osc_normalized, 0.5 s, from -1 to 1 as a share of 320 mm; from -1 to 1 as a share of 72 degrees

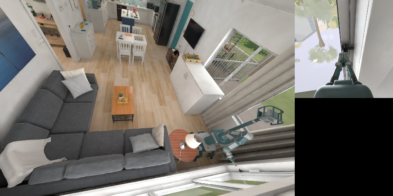R 443 -210 1027, 99 12 0, -12 99 0, 0. Base. Camera 351 -1746 2464, -58 21 -78, 11 98 18

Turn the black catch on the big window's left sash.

[0.115, 0.001, 0.014, 0.000, 0.000, 0.000, 1.00, 0.000, 0.000, 0.000]
